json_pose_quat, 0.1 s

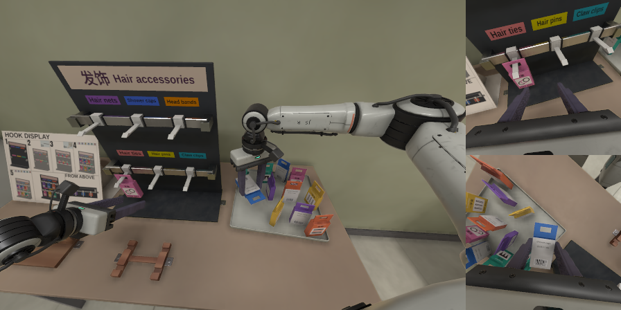R 472 -196 150, -4 0 -100, -11 99 0, 57. L 556 206 128, 66 -38 -65, -50 -87 0, 74. Base. Head -18 38. Camera 152 -27 577, 75 -24 -62, -31 -95 0
{"right": {"position": [0.472, -0.196, 0.150], "rotation": [0.019, 0.056, -0.998, 0.001], "gripper": 0.057}, "left": {"position": [0.556, 0.206, 0.128], "rotation": [0.107, 0.877, -0.237, 0.405], "gripper": 0.074}, "base": [0.000, 0.000, 0.000], "head": [-0.314, 0.664]}

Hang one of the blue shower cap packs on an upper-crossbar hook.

{"right": {"position": [0.467, -0.187, 0.176], "rotation": [0.089, -0.028, -0.996, -0.002], "gripper": 0.053}, "left": {"position": [0.517, 0.157, 0.149], "rotation": [0.154, 0.841, -0.309, 0.417]}}
